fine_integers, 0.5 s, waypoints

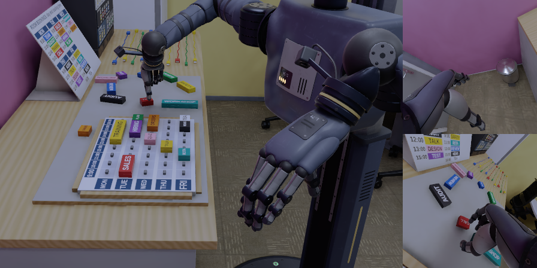R 262 -548 68, 0 2 -100, -32 -95 -2, 29, tips 15 16 124, 15 77 125, 6 43 74, -10 40 66, -21 39 59. L 440 360 276, 0 0 -100, -100 0 0, 96, tips 15 12 123, 21 -106 124, 4 -106 125, -13 -107 122, -28 -104 102. Base. Camera 790 743 638, -44 -77 -46, -88 48 3
26226,-54827,6781,-30836,4992,82,2905,1461,1618,12422,1529,7704,12530,642,4341,7440,-1004,3985,6630,-2110,3947,5937,43956,35976,27626,22205,-22190,-11,9600,1510,1200,12309,2107,-10567,12423,400,-10621,12530,-1251,-10689,12154,-2812,-10439,10221,0,0,0

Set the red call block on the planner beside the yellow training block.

25440,-58261,5773,-31378,1881,10,2921,1467,1612,12423,1527,7718,12531,570,4336,7394,-1009,3981,6617,-2157,3936,5893,43995,35986,27637,22217,-22193,-10,9600,1511,1198,12309,2107,-10566,12423,400,-10620,12530,-1251,-10689,12154,-2812,-10439,10221,4,-1,2
